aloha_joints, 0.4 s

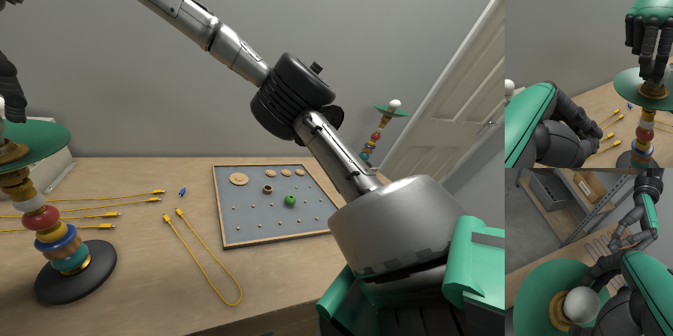R joints 121 20 -75 71 119 -82 -31, 527 42 347, 0 0 -100, 1 100 0, 48, tips 15 15 124, 24 78 125, 6 78 125, -10 41 62, -22 40 58. L joints 77 47 -25 81 109 -87 -3, 565 208 316, -23 -57 -79, -73 63 -25, 0, tips 13 -41 123, 22 -49 125, 4 -51 125, -12 -51 122, -28 -53 109. Torso joints 156. Base. Head -41 24. Camera 178 -61 462, 57 -60 -56, -64 -76 16
[1.351, 0.825, -0.434, 1.418, 1.901, -1.527, -0.053, 0.00, 0.013, -0.041, 0.123, 0.022, -0.049, 0.125, 0.004, -0.051, 0.125, -0.012, -0.051, 0.122, -0.028, -0.053, 0.109, 2.113, 0.341, -1.315, 1.241, 2.082, -1.436, -0.538, 0.50, 0.015, 0.015, 0.124, 0.024, 0.078, 0.125, 0.006, 0.078, 0.125, -0.010, 0.041, 0.062, -0.022, 0.040, 0.058, 0.156, 0.000, 0.000, 0.000, -0.714, 0.418]

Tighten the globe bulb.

[1.344, 0.821, -0.437, 1.412, 1.900, -1.524, -0.060, 0.00, 0.014, -0.044, 0.123, 0.022, -0.051, 0.125, 0.004, -0.052, 0.125, -0.012, -0.052, 0.122, -0.028, -0.053, 0.109, 2.082, 0.113, -1.262, 0.836, 2.208, -1.771, -1.111, 0.50, 0.015, 0.015, 0.124, 0.024, 0.078, 0.125, 0.006, 0.078, 0.125, -0.010, 0.041, 0.065, -0.021, 0.040, 0.059, 0.159, 0.000, 0.000, 0.000, -0.713, 0.418]
